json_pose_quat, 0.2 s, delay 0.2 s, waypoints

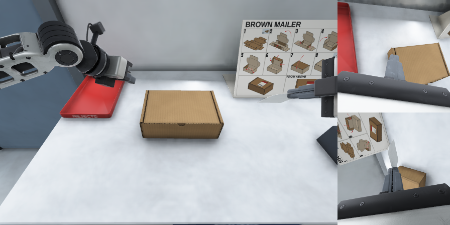R 414 -311 993, 70 13 -70, -71 1 -71, 0. L 522 119 962, 58 -37 -72, -39 -91 15, 0. Base. Head 0 45. Camera 121 0 1221, 70 0 -71, 0 -100 0
{"right": {"position": [0.414, -0.311, 0.993], "rotation": [0.314, -0.667, 0.637, -0.226], "gripper": 0.000}, "left": {"position": [0.522, 0.119, 0.962], "rotation": [0.144, 0.915, -0.161, 0.342], "gripper": 0.000}, "base": [0.000, 0.000, 0.000], "head": [0.002, 0.789]}

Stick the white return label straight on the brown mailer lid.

{"right": {"position": [0.446, -0.217, 0.992], "rotation": [0.313, -0.668, 0.636, -0.225]}, "left": {"position": [0.531, 0.085, 0.957], "rotation": [0.179, 0.933, -0.201, 0.240]}}
